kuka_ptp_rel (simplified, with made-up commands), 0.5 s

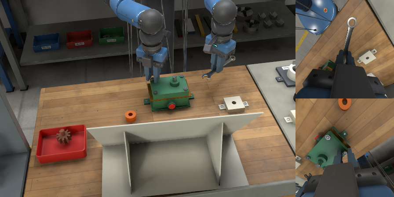R joints -24 13 94 0 -106 49, 475 -41 89, 1 0 -100, -43 -90 0, 20. L joints -4 1 109 0 -109 134, 434 194 87, 0 0 -100, 76 65 1, 13. Torso joints 818. Base. Camera 1353 -45 839, -72 -1 -70, 2 100 -4

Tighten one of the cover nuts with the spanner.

R: PTP_REL {A1 0.10, A2 0.04, A3 0.06, A4 0.30, A5 -0.20, A6 -62.59}
L: GRIP(0.2)
